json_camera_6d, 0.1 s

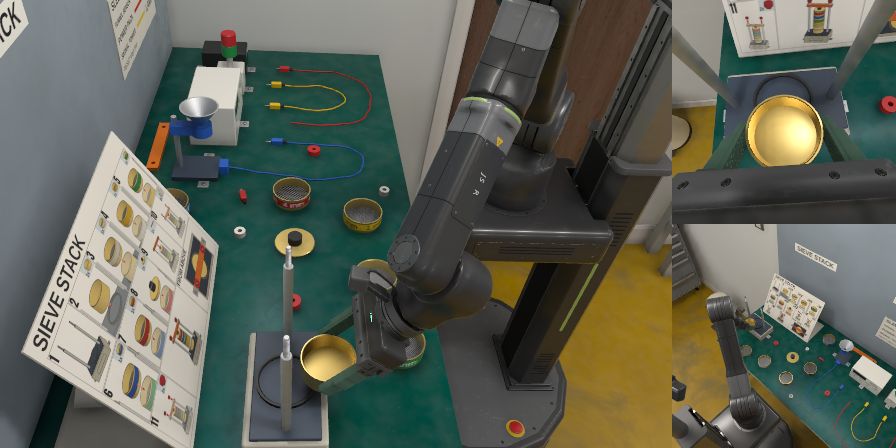R -10 192 812, -70 54 47, -5 -68 73, 78. Base. Camera 1602, 6 -73 -68
{"arm": {"position": [-0.010, 0.192, 0.812], "rotation": [-0.715, -0.487, -0.502, -0.046, -0.684, 0.728], "gripper": 0.078}, "base": [0.000, 0.000, 0.000]}

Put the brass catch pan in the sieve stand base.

{"arm": {"position": [-0.037, 0.195, 0.812], "rotation": [-0.714, -0.491, -0.498, -0.037, -0.684, 0.728], "gripper": 0.068}, "base": [0.000, 0.000, 0.000]}
